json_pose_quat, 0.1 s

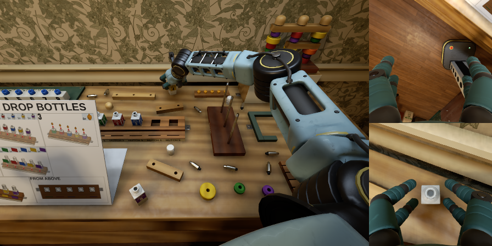R 730 -330 62, 64 -8 -77, -13 -99 0, 45, tips 19 -30 131, 19 31 131, -19 30 131, -19 -30 131. L 329 403 241, 0 0 -100, 0 -100 0, 112, tips 19 66 131, 19 -66 131, -19 -66 131, -19 66 131. Base. Head -30 48. Camera 122 -40 517, 58 -34 -74, -51 -86 0
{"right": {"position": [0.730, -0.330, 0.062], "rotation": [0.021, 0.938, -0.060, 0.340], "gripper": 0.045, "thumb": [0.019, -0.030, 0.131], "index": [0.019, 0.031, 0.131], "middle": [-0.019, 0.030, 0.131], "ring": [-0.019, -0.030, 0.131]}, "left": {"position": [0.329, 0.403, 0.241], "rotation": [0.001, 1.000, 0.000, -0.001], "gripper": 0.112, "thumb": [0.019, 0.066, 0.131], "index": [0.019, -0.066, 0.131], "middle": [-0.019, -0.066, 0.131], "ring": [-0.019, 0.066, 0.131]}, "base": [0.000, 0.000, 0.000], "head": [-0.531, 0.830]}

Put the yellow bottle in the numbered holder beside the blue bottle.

{"right": {"position": [0.729, -0.330, 0.049], "rotation": [0.022, 0.938, -0.061, 0.340], "gripper": 0.035, "thumb": [0.019, -0.026, 0.131], "index": [0.019, 0.026, 0.131], "middle": [-0.019, 0.026, 0.131], "ring": [-0.019, -0.026, 0.131]}}
